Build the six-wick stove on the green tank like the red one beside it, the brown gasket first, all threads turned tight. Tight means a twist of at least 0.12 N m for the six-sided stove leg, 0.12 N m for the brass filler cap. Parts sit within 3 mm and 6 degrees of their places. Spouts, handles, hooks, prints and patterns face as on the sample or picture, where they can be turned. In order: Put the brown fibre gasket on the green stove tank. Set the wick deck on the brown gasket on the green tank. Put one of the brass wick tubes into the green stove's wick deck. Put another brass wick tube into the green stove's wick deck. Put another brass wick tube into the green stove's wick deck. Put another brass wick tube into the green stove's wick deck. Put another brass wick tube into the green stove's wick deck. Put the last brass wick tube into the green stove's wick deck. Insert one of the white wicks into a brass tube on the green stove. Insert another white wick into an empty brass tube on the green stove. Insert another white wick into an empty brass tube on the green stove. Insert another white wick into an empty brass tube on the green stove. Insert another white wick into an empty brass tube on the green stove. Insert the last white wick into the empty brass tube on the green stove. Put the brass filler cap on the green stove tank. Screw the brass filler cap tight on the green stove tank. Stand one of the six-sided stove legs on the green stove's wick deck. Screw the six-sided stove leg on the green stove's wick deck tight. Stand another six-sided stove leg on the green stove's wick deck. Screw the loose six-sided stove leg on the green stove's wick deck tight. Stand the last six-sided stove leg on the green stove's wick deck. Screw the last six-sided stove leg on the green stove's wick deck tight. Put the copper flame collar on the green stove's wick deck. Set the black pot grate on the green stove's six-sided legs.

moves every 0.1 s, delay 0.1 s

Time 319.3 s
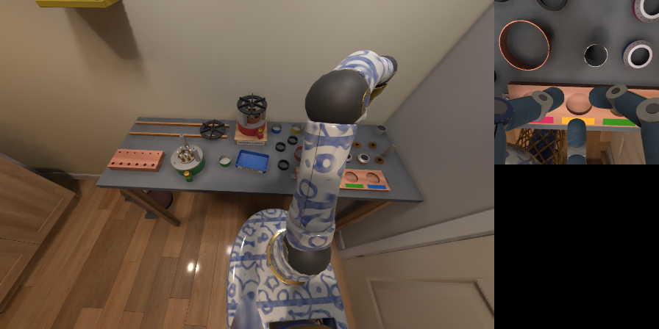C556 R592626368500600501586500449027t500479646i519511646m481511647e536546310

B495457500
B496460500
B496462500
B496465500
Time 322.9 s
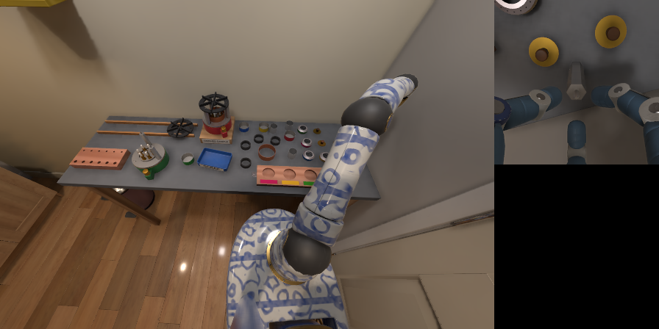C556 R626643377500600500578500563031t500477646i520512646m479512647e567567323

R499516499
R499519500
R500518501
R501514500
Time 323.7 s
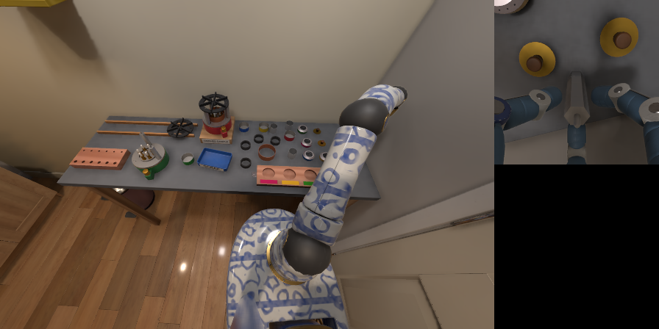C556 R626653377501600501576499565031t500477646i520512646m479512647e567569324

Rt500504500i496498500m504497500
Rt500504500
Rt500504500i496498500m504497500
Rt500504500i496498500m505498500
Rt500504500i496498500m505498500
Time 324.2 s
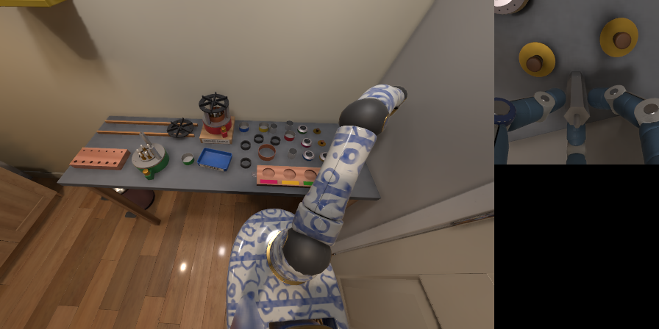C556 R626653377501600501576499565023t500481646i517510646m483509647e567569324

Rt500504500i496498500m505498500
Rt500504500i496498500m501500500
Rt500508496i488493494m512493493
Rt500518490i477487484m524486483
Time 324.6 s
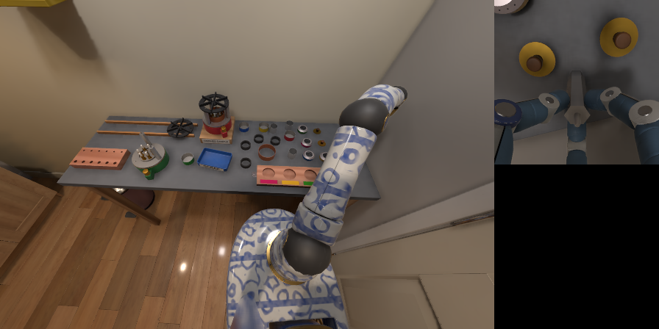C556 R626653377501600501576499565016t500484647i514508647m486508648e567569324

Rt500521487i473484479m528483478
Rt500517490i478487484m523487484
Rt500516491i479488485
hold
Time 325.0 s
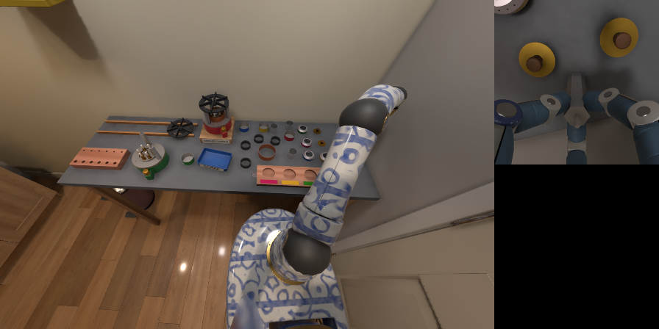C556 R626653377501600501576499565013t500486646i513507646m487507646e567569324

Rm522487485
R500498500
R500495500
R500490500
R500481499
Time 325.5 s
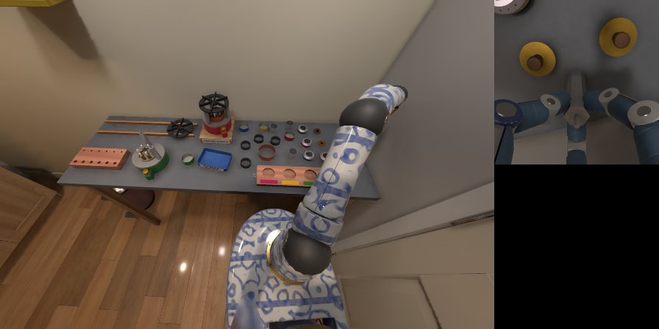C556 R626652377501600501576499565013t500486646i513507646m487507646e567569324

R500472499
R500468499t500519489i476486483m525485482
R500470500t500521487i473485480m528484479
R499477500t500523485i471483476m530482476
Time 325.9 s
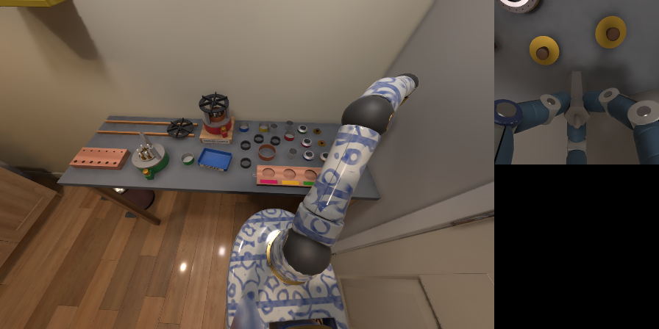C556 R626641377501600501576499565013t500486646i512507646m487507646e566566322

R499486500
R500494500
Ri471483477
hold
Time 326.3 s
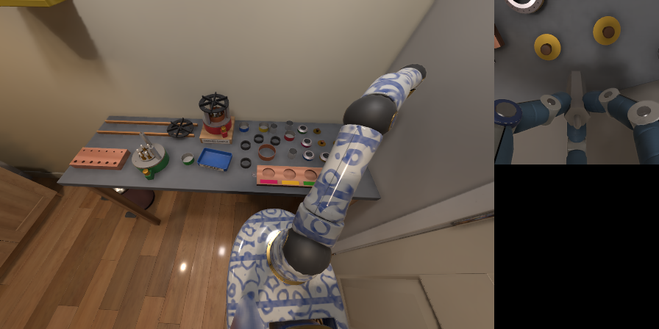C556 R626636377501600501576499565012t500486645i512507646m487507646e566565321

hold
R500499499
B500504500
B501510500
B502519500
B503527500
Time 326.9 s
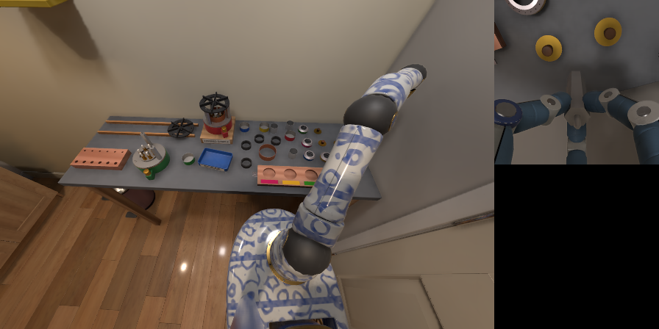C556 R626636377500600501576499565012t500486645i512507646m487507646e566565321

B504534500
B504540500
B505546500
B505552501
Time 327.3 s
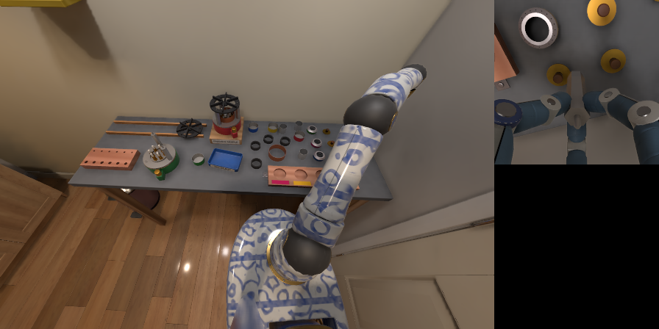C556 R626636377500600501576499565012t500486645i512507646m487507646e566565321

B506556501
B506560500
B507562500
B507565500
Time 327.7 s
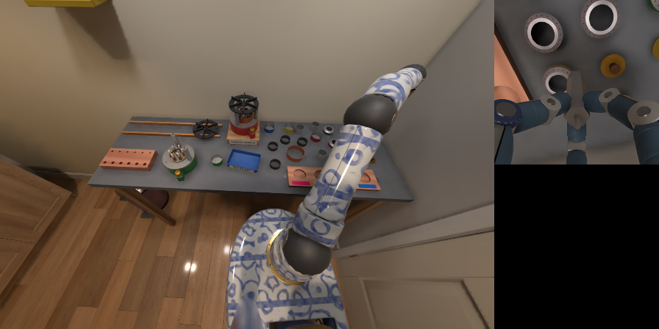C556 R626635377501600501576499565012t500486645i512507646m487507646e566565321

B507565501
B506565500
R500500500 B506564500
B506562500
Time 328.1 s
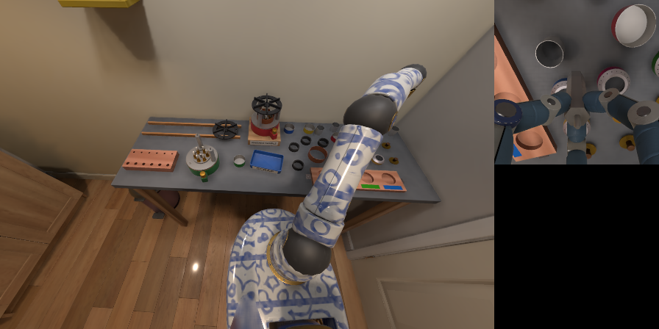C556 R626635377501600501576499565012t500486645i512507646m487507646e566565321

B506558501
B506554501
B505549500
B505545500
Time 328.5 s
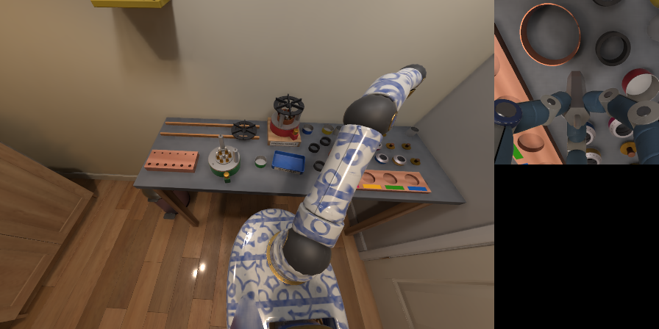C556 R626635377501600501576499565012t500486645i512507646m487507646e567565321

B504538500
B503530500
B502523500
B502516500
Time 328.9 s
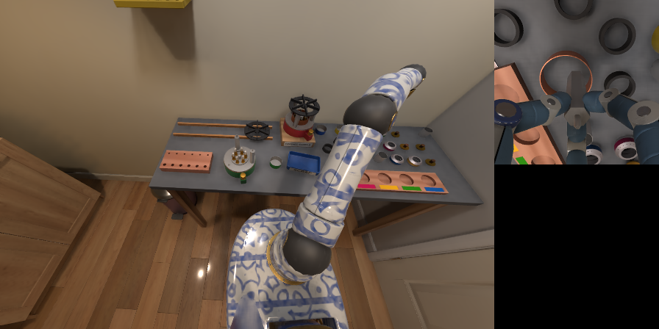C556 R626636377501600501576499565012t500486645i512507646m487507646e567565321

B501508500
hold
hold
hold
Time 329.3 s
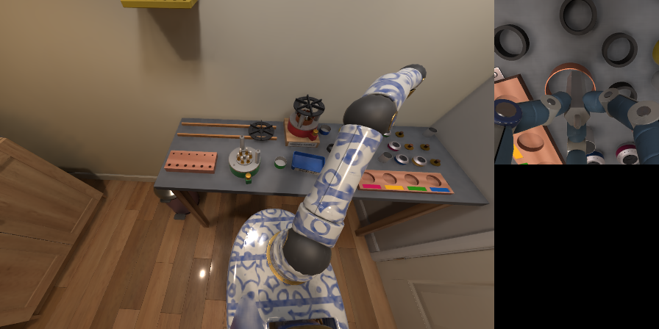C556 R626636377501600501576499565012t500486645i512507646m487507646e566565321

hold
R498495499500499500500
R494491498500496500500
R484487497500490500500
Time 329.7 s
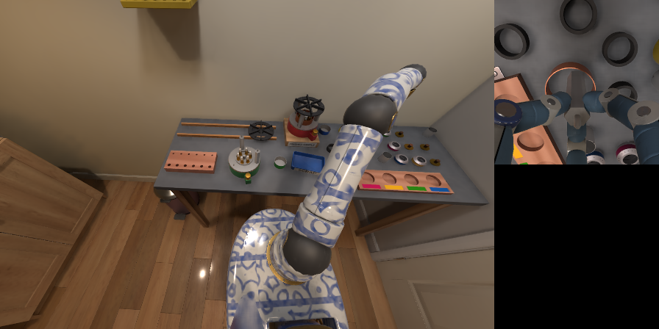C556 R626635377501600501576499565012t500486645i512507646m487507646e566564321

R474485495500484500500
R461485493500476500500
R451486491499469500500
R444487489499465500500
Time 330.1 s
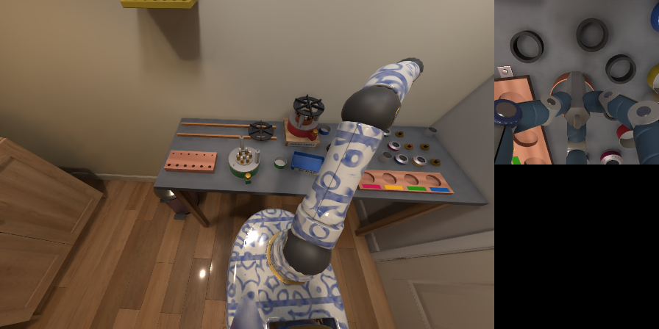C556 R615630375501600501559499580012t500486645i512507646m487507646e559556316

R440488488499463500500
R438489488499461500500
R438489488499460500500t500522487i471483476m531483476
R438489488499461500500
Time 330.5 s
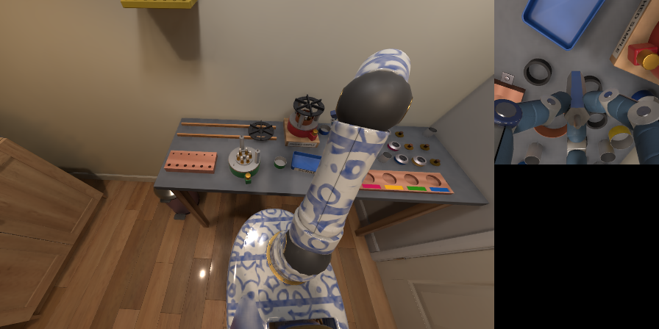C556 R591625371501600501510499600012t500486645i512507646m487507646e547543303

R438489488499461500500
R438489488499461500500
R438489489499461501500
R438489489499461501500
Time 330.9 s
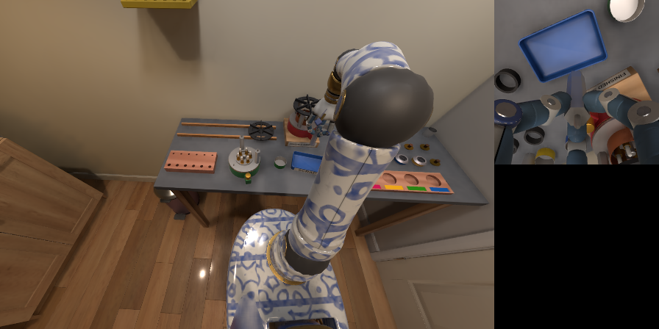C556 R565620365501600501454500589012t500486645i512507646m488508646e539536289

R438490489499461500500
R438490488499461500500
R439489488499461501500
R438489488499461501500
